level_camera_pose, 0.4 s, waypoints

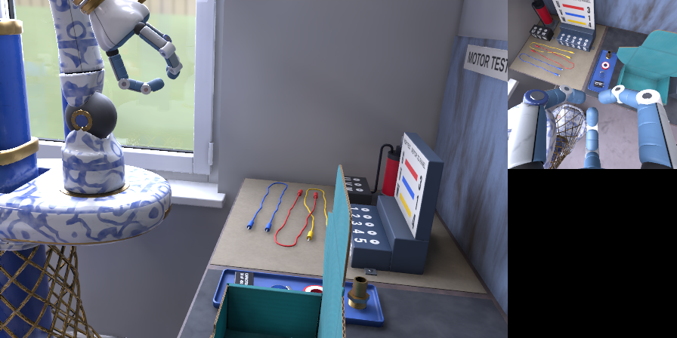R -127 101 753, 66 73 19, -17 39 -91, 22, tips 0 -19 133, 16 9 133, -16 9 133. Base. Camera 496, 2 31 95, 100 -6 0
R468525438566573519483539409022t500500500i500500500m500500500 B500500500

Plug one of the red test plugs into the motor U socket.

R518530470544586528486537408021i500500499m500500499
